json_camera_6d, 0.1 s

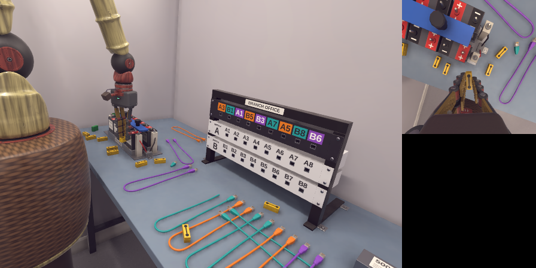R -305 3 908, -9 94 33, 89 22 -39, 15. Base. Camera 440, 9 -94 -33
{"arm": {"position": [-0.305, 0.003, 0.908], "rotation": [0.442, -0.265, 0.857, 0.893, 0.222, -0.392], "gripper": 0.015}, "base": [0.000, 0.000, 0.000]}

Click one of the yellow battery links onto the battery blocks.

{"arm": {"position": [-0.295, -0.020, 0.910], "rotation": [0.280, -0.297, 0.913, 0.956, 0.173, -0.237], "gripper": 0.000}, "base": [0.000, 0.000, 0.000]}
